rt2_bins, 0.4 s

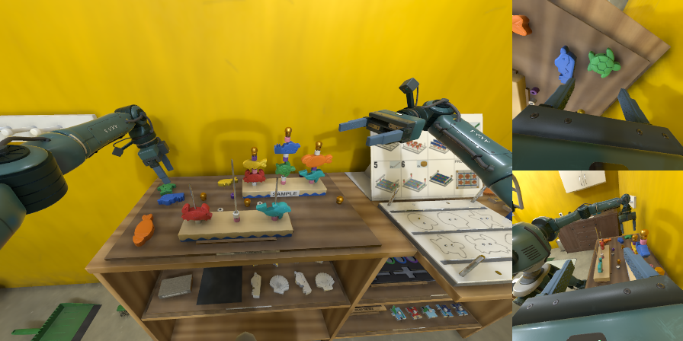R 510 -271 272, -14 98 -15, 99 14 0, 91. L 654 285 83, 6 -22 -97, 97 24 0, 79. Base. Camera 119 -5 409, 86 -4 -52, -5 -100 0

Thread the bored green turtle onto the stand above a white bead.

0 128 128 128 128 128 128 44 129 143 121 79 117 137 71 128 128 128
